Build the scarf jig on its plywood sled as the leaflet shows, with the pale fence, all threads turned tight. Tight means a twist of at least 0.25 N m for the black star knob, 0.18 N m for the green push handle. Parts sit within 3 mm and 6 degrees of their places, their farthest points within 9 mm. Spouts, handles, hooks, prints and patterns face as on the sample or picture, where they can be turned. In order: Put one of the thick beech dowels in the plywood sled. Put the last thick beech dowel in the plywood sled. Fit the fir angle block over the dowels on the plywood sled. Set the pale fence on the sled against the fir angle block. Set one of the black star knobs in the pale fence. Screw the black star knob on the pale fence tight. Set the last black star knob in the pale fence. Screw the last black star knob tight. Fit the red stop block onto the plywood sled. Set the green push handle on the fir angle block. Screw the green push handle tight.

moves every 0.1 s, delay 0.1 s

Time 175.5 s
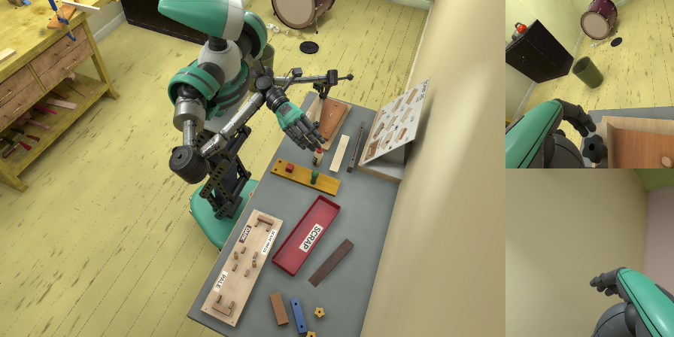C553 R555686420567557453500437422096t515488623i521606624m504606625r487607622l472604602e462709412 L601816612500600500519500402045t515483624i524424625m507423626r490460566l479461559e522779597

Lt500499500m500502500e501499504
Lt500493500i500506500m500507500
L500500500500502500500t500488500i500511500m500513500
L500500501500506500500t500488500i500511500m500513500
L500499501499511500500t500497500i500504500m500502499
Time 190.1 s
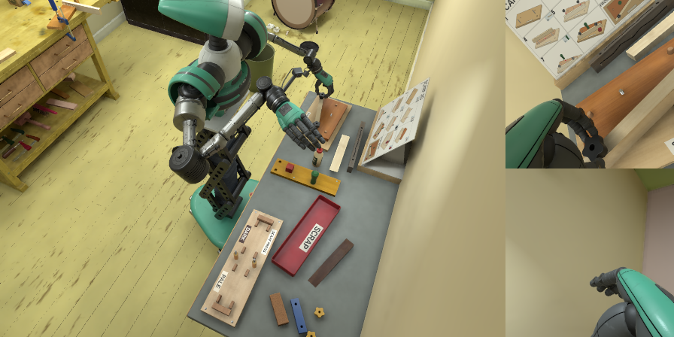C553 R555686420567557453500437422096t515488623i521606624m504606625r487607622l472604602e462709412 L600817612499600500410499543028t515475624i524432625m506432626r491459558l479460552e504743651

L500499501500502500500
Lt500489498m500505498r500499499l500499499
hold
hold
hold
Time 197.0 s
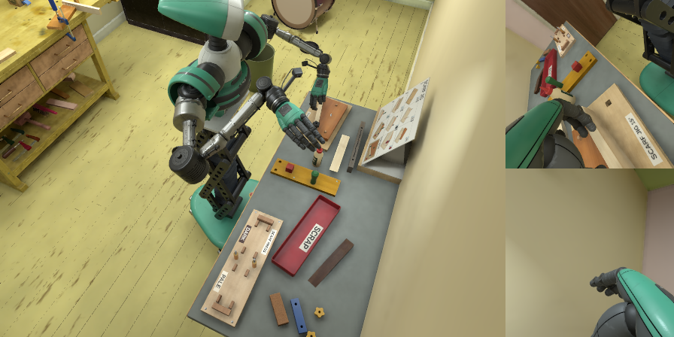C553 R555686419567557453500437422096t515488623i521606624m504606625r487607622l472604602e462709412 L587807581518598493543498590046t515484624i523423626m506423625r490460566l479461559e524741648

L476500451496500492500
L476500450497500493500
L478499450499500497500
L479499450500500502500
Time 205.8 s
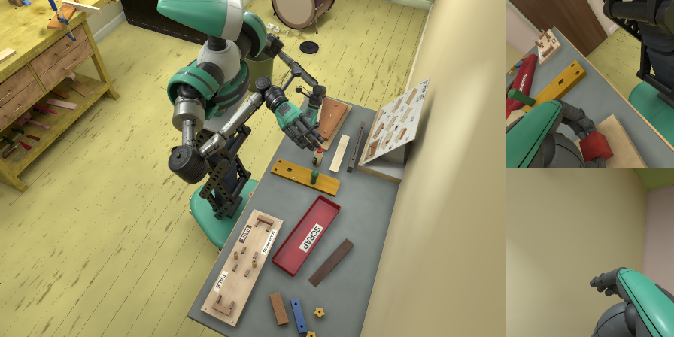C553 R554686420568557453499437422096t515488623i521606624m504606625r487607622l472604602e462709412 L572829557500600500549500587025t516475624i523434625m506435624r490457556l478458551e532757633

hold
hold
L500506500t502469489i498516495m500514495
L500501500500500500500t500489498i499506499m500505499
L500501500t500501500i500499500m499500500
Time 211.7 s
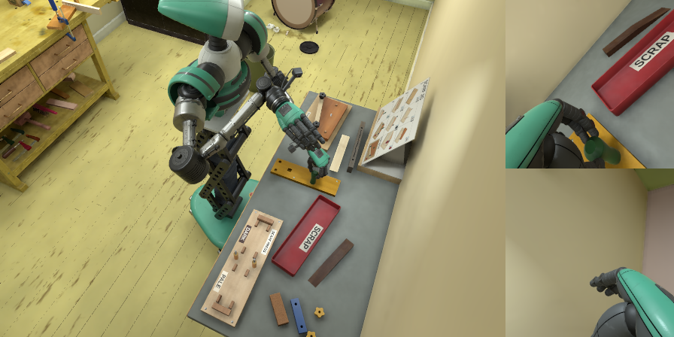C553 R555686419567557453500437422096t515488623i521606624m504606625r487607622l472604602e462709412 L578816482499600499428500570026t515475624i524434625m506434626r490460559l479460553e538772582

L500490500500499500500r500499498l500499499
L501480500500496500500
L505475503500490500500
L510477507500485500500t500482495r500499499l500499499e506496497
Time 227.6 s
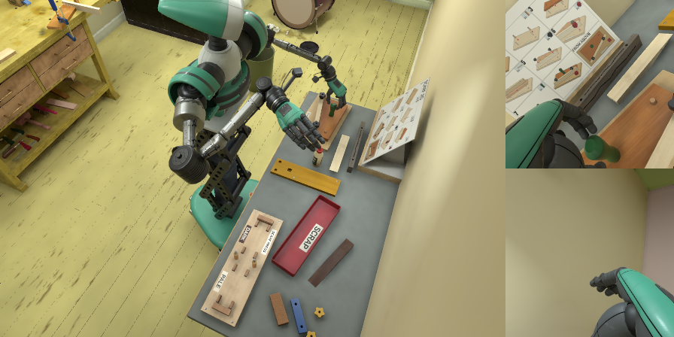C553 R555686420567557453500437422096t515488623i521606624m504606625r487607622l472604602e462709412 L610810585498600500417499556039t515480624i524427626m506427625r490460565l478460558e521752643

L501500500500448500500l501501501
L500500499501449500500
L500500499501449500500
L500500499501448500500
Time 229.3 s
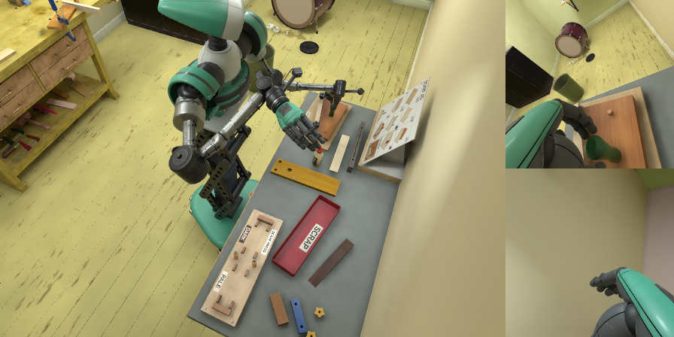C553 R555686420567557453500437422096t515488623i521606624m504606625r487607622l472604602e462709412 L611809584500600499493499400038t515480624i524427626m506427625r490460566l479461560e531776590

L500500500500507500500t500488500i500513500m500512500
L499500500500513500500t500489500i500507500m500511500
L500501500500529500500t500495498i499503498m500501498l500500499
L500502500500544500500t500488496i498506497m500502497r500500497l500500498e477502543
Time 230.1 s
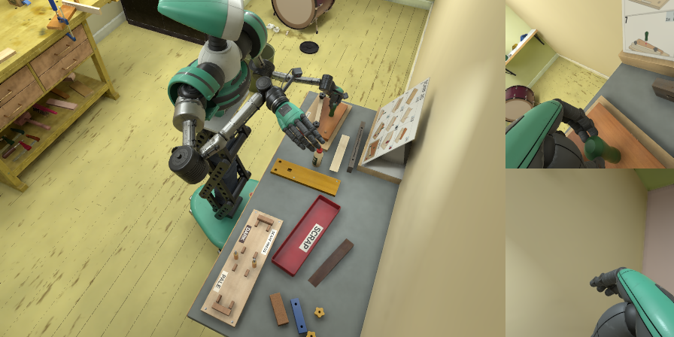C553 R555686419567557453500437422096t515488623i521606624m504606625r487607622l472604602e462709412 L611809584499600500425499434027t516474624i523433625m506433624r490460563l479461557e520776611

L500500501499553499500r500500497l500500498
L500500500499553499500r500500497l500500498
L500500500500552500500
L500501500500552500500r499499498l500499498
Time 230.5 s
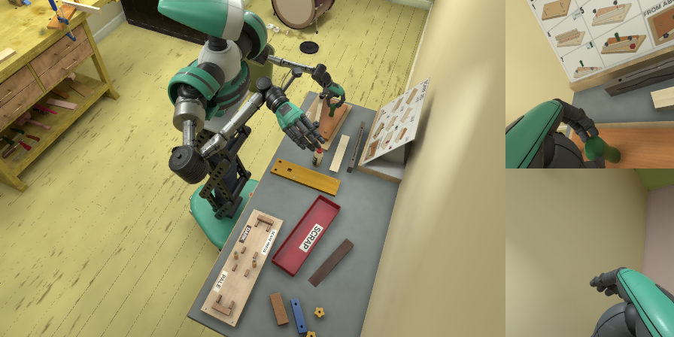C553 R555686420568557453500437422096t515488623i521606624m504606625r487607622l472604602e462709412 L611809584499600500400499504026t516474624i524433626m507433625r491460559l479461554e515765632

L500501500499551500500
L500500501499550501500e526467516
L501500501499550501500i499510497r500499499l500499499
L501501501499550500500
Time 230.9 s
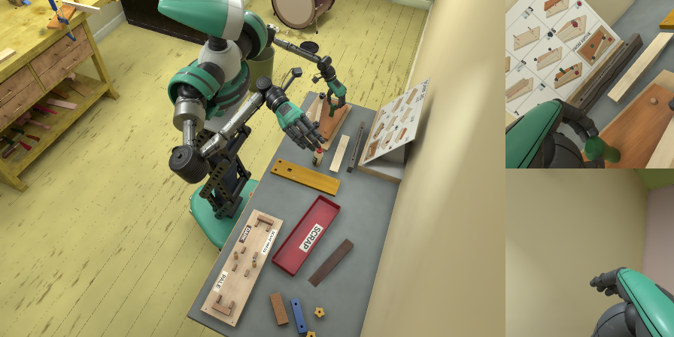C553 R555686420567557453500437422096t515488623i521606624m504606625r487607622l472604602e462709412 L611810584499600500428499570026t515474624i524433626m507433625r490459558l479460552e524749644

L501501501499551500500
L500501500500552501500t500483496r500499499l500499499
L501501500500552501500
L501501500500552501500
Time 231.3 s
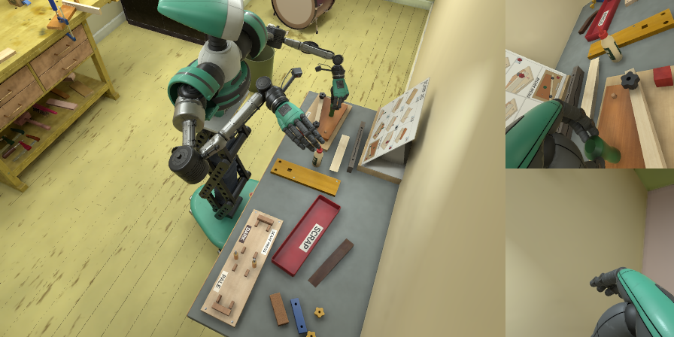C553 R555686419567557453499437422096t515488623i521606624m504606625r487607622l472604602e462709412 L611810584499600500493500600026t516474624i524433625m507433625r490459557l478459552e536749637

L500501500500547500500
L500501500500539500500
L501501500500528501500
L501501500501518501500
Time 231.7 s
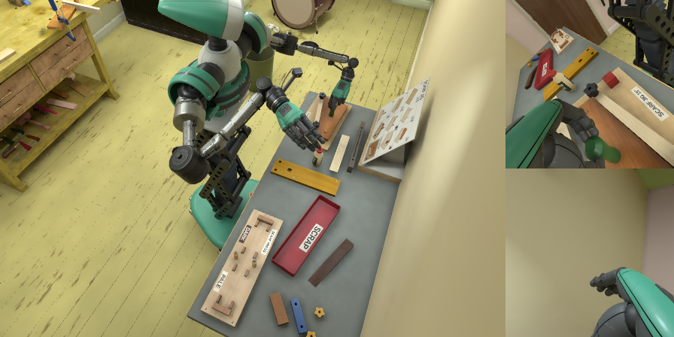C553 R555686419567557453500437422096t515488623i521606624m504606625r487607622l472604602e462709412 L611810584500600500557500582026t516474624i525433625m507433625r490458556l478458551e550749624

L500500500501509500500
hold
hold
hold
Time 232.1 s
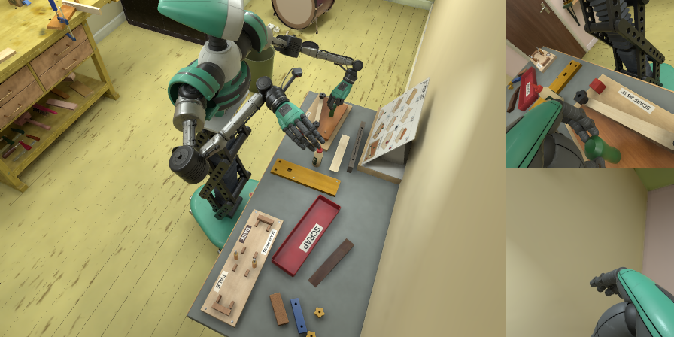C553 R555686420567557453500437422096t515488623i521606624m504606625r487607622l472604602e462709412 L611809584499600500570500572026t516474624i525433625m507433625r490458556l478458551e553748620

L500500500500499500500t500486496i498508498m499506498r500499500
L500499500500496500500t500494499i499504499m500502499
L500499500500489500500t500501500i500499500m500499500r500501500
L500500500500481500500r500501500
L500500500500467500500t501501500i500498500m500499500
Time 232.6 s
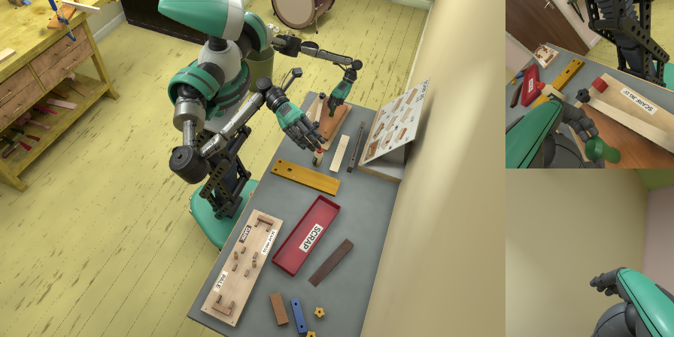C553 R555686419567557453500437422096t515488623i521606624m504606625r487607622l472604602e462709412 L611809584499600501564500576028t515475624i524432626m506432625r490458556l478458551e552749622

L500500500500454500500t501502500i500498500m500498500
L499499501500449500500t501504500i500495500m500495500
L499499501499449499500m500496500r500502503l500501501
L500499500499449499500t499502500r500501506l501502505
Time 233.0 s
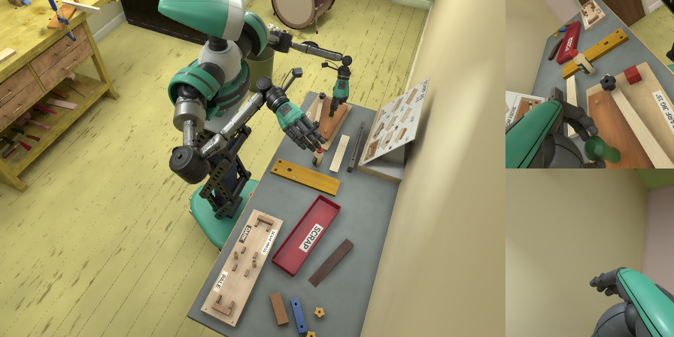C553 R555686419567557453500437422096t515488623i521606624m504606625r487607622l472604602e462709412 L611810584498600501521499598032t516477624i525430626m506430625r490458556l478458551e540750633

L500500500500449500500i499499500r500501505l500501504
L499500499500450500500l500501503e471496517
L499500499500451499500r500500502l501502503e470512505
L500500499500451499500r500500502l501501503
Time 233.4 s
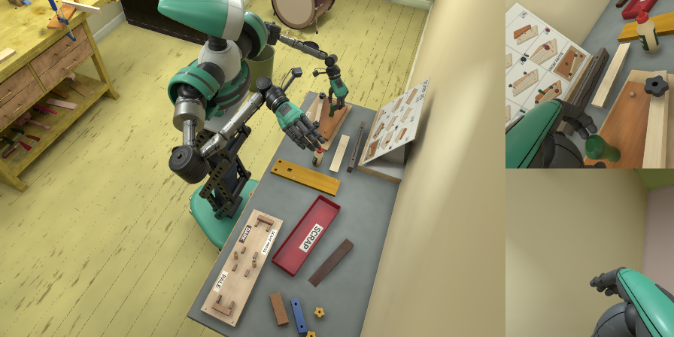C553 R555686420567557453500437422096t515488623i521606624m504606625r487607622l472604602e462709412 L611810585498600500442498582039t515480624i524426626m507427625r490460562l478460555e527747644

L500500500500450499500r500500502e475534483
L500499500500449499500r500500502
L500500501501448499500r500500502l500500502
L501500500501448500500
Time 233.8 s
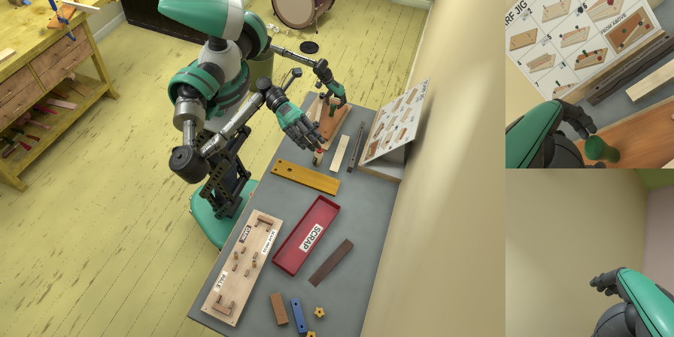C553 R555686420567557453500437422096t515488623i521606624m504606625r487607622l472604602e462709412 L611810585499600498403499524039t515480624i524426626m507427625r490460564l479461558e517759638

L501500499501448500500
L500500499501449500500
L499500499501449501500
L499500498501449501500e523513448
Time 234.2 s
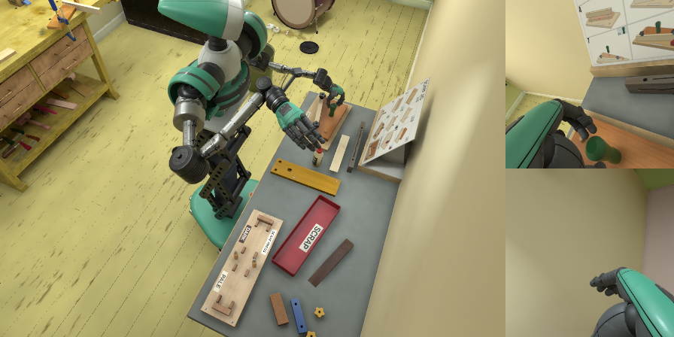C553 R555686420567557453500437422096t515488623i521606624m504606625r487607622l472604602e462709412 L611809585500600498412499452039t515480624i524426626m507427625r490460566l479461560e517773619

L500500498501450501500
L500499498501455501500
L499500498501462501500
L499500498501473501500
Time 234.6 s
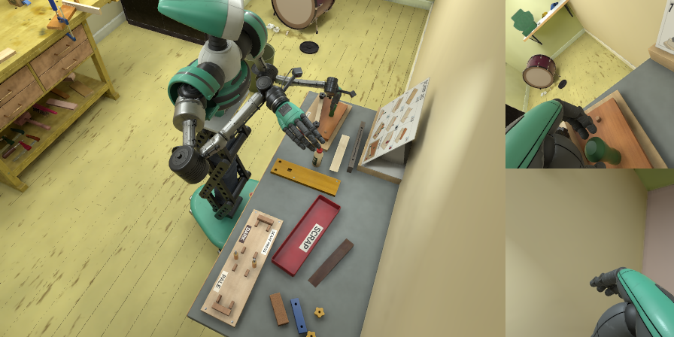C553 R555686420567557453500437422096t515488623i521606624m504606625r487607622l472604602e462709412 L611809585501600499457499410039t515480624i524426626m507427625r490460566l479461560e526777599

L500500499500483501500
L500499499500492501500
hold
hold
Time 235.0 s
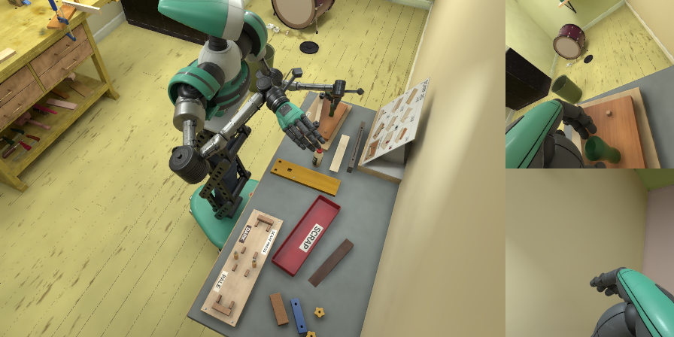C553 R555686419567557453500437422096t515488623i521606624m504606625r487607622l472604602e462709412 L611809584500600499491499400039t515480624i524426626m507427625r490460566l479461560e531776590

hold
L500500500500501500500t500497500i500503500m500502500
L500500500500503500500t500492500i500509500m500508500
L500500500500507500500t500488500i500513500m500512500
L500500501500513500500t500491500i500506500m500508500
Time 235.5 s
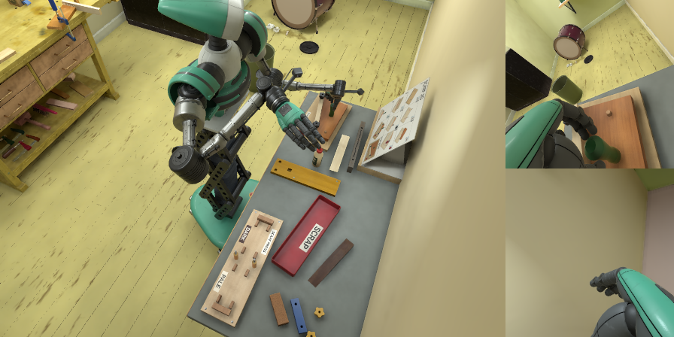C553 R555686419567557453500437422096t515488623i521606624m504606625r487607622l472604602e462709412 L611809584500600500490500400032t515477624i524430626m507429625r490460566l479461560e531776591

L500500500500529500500t500495498i499502498m500500498l500500499e485503529
L500501500500543500500t501487496i499504497m499502497r500500497l501500497
L500501501500550500500t502483494i499507497m499505497
L500500501500552500500r500500497l501499497e476490553
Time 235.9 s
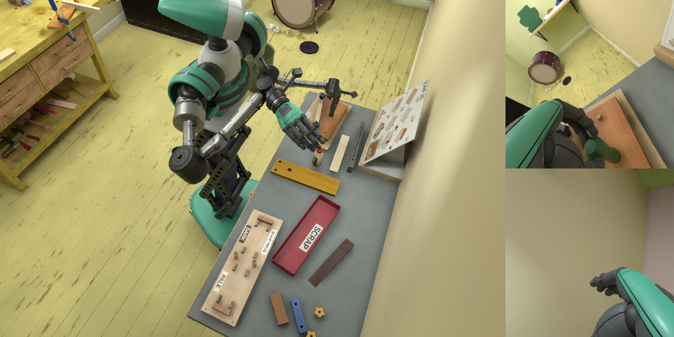C553 R555686419567557453500437422096t515488623i521606624m504606625r487607622l472604602e462709412 L611809584500600500454500411028t515475624i524432625m506432625r490460565l479461559e525777601

L500499501500552500500t501484496i499510498m500507498r500500497l501500497
L500499501499552500500l500500498
L501500501499552500500t499485496r500500497l500500498
L501500500499552500500r499500497l500500498e498465549
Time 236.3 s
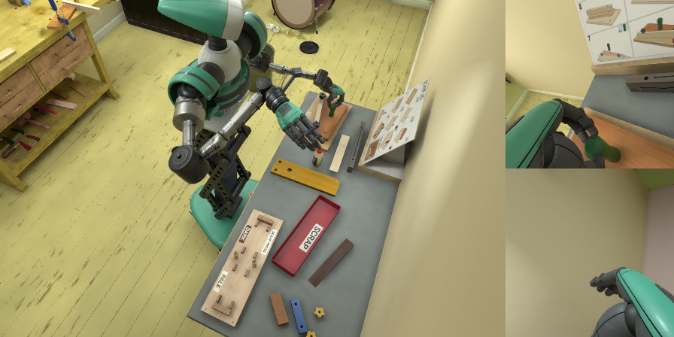C553 R555686420568557453500437422096t515488623i521606624m504606625r487607622l472604602e462709412 L611810584499600500406499467026t516473624i524432625m506433624r491460561l479461555e517771622

L500500500499552500500
L500500500499552500500r500499498l500499498
L501500500499551500500
L501500501499549500500e525469514
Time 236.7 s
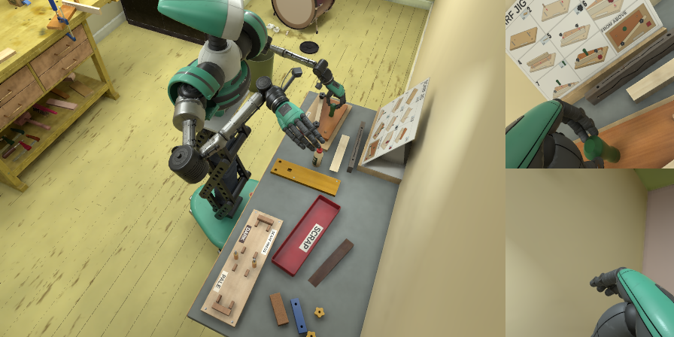C553 R555686420568557453500437422096t515488623i521606624m504606625r487607622l472604602e462709412 L611810584499600501408499540026t514474624i524433625m506433625r490460558l479461553e519755641

L501500501499549500500t502484496i499508498r499499499l500499499
L501500501499549501500
L501500500499550501500
L501500500499551500500r500498499l500499499
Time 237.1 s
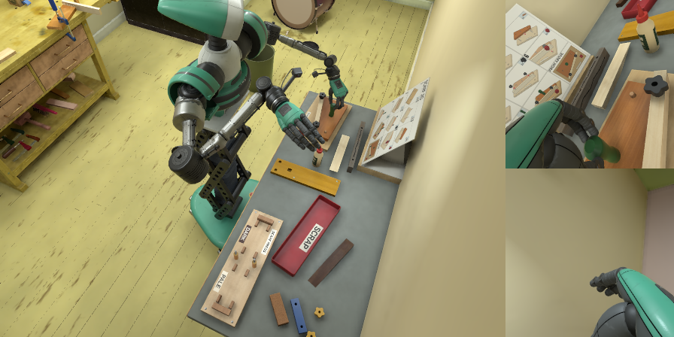C553 R555686419567557453500437422096t515488623i521606624m504606625r487607622l472604602e462709412 L611810585499600501457499590026t515474624i524433625m506433625r490459557l478459551e530746643

L501500500499552500500
L500500499500552500500
L500500499500547500500
L500500499501540500500
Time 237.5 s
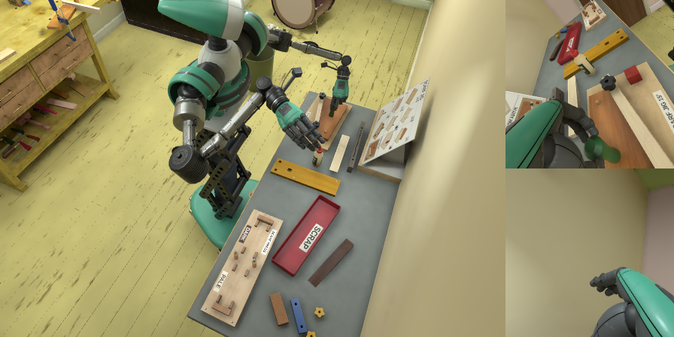C553 R555686420567557453500437422096t515488623i521606624m504606625r487607622l472604602e462709412 L611810585499600500529501596026t515474624i524433625m506433625r490457556l478458550e544749630

L500500499501529501500
L500500499501518501500
L500500499501509500500
hold
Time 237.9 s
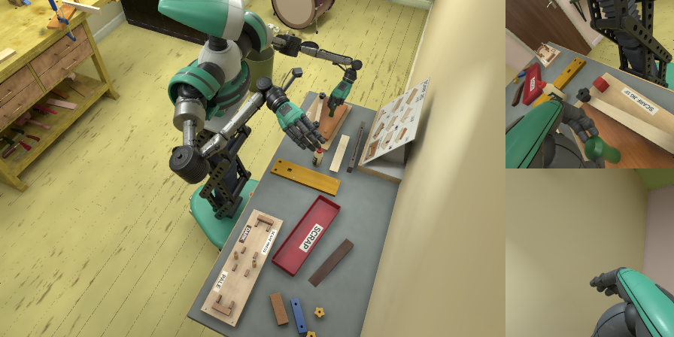C553 R555686420567557453500437422096t515488623i521606624m504606625r487607622l472604602e462709412 L611810584499600500567501574026t516474624i524433625m506433624r490457556l478458550e553748621

hold
hold
L500499500500498500500t499490498i499505499m500503499
L500499500500496500500t500498500i500501500m500501500
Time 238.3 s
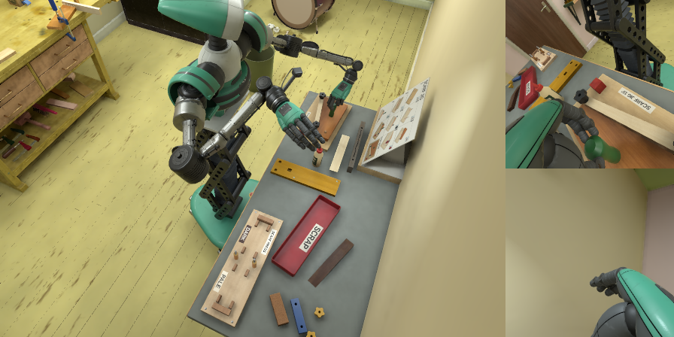C553 R555686420567557453500437422096t515488623i521606624m504606625r487607622l472604602e462709412 L611810584499600501569500572026t516474624i524433625m506433624r490457556l478458550e553748620

L500499500500490500500t500501500i500499500m500499500
L500499500500481500500t500501500i500499500m500499500
L500500500500465500500t500501500i500498500m500498500
L500500501500451500500t501502500i500497500m500497500
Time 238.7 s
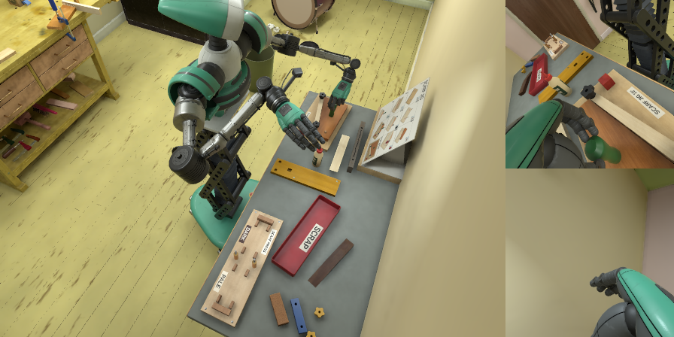C553 R555686419567557453500437422096t515488623i521606624m504606625r487607622l472604602e462709412 L611810584499600500552500585030t515477625i524431625m506432625r490457556l478458550e551749623

L499499502500444500500t501503500i500496500m500497500
L499499501500442499500m500497500r500501501l500501501
L499499501500443499500r500501502l501503503
L499500499499445499500i499499500r500502506l500501504e463499522
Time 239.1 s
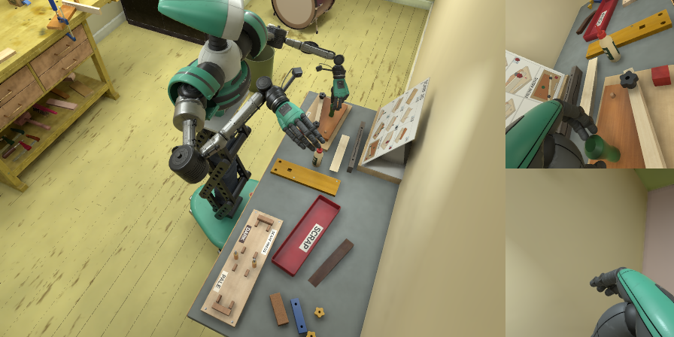C553 R555686420567557453500437422096t515488623i521606624m504606625r487607622l472604602e462709412 L611810585498600501475499597037t516479624i524427626m506428625r490458556l478459551e535748638

L499500498499447499500t499500500m500499500r500501504l501501503e462520504
L499500499500447499500l501501506e464532491
L500499501501446499500r500502503l501501504
L501500501501444499500r500502503l500500503
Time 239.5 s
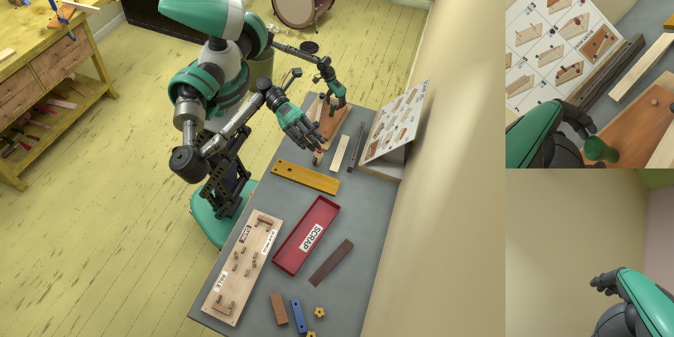C553 R555686419567557453500437422096t515488623i521606624m504606625r487607622l472604602e462709412 L611810584498600499415499552038t515480624i524427626m506427625r490459561l479461557e520753642

L501500500500443499500r500501503l500500502
L501499500501442499500
L500499499501442500500
L500500499501443500500r500499501
